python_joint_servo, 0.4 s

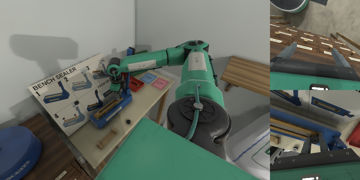R joints 79 79 -92 112 -97 79 9, 483 -453 85, -1 0 -100, 42 -91 0, 24. L joints 7 85 -10 130 84 -91 41, 396 420 148, 0 0 -100, 0 100 0, 110. Torso joints 631. Base. Head -56 43. Camera 110 -69 628, 40 -61 -68, -83 -56 1
right.servo_j([1.370, 1.382, -1.602, 1.963, -1.696, 1.373, 0.164])
right.gripper.move(0.024)
left.servo_j([0.126, 1.485, -0.181, 2.276, 1.468, -1.580, 0.716])
left.gripper.move(0.110)
torso.move(0.631)
base.move(0.000, 0.000, 0.000)
head.move(-0.979, 0.744)

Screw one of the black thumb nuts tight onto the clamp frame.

right.servo_j([1.358, 1.381, -1.588, 1.965, -1.700, 1.378, -0.345])
right.gripper.move(0.038)
left.servo_j([0.127, 1.484, -0.181, 2.275, 1.468, -1.581, 0.716])
head.move(-0.977, 0.745)
